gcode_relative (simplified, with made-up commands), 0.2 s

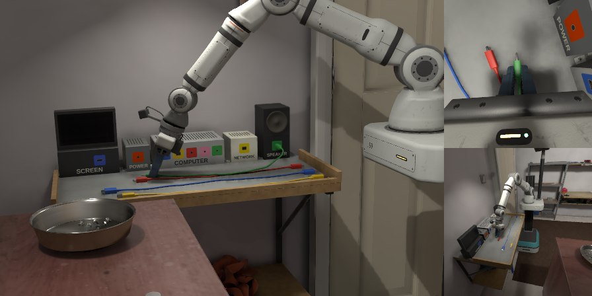R 727 -254 15, 39 -12 -91, -29 -96 0, 10. Base. Camera 921 1328 442, -23 -95 -22, -97 25 -3

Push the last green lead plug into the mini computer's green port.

G91 G1 X-1.2 Y0.0 Z12.6 A0.1 B0.0 C-0.5 S0.5
